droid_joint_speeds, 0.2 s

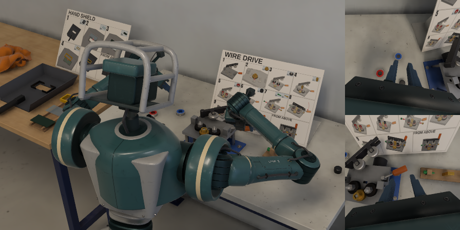R joints 62 42 -60 113 -133 87 53, 531 -164 138, 55 6 -83, 11 -99 0, 40. L joints 66 34 -50 74 -116 73 -4, 663 201 155, 49 -31 -81, -54 -84 0, 25. Torso joints 379. Base. Camera -995 -629 1268, 74 37 -56, 41 -91 -6

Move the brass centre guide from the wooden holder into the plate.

[-0.24, 0.49, 0.12, -0.04, -0.08, -0.24, 0.06, 0.63, 0.00, 0.00, 0.00, 0.00, 0.00, 0.00, 0.00, 0.78, 0.000, 0.000, 0.000, 0.00]
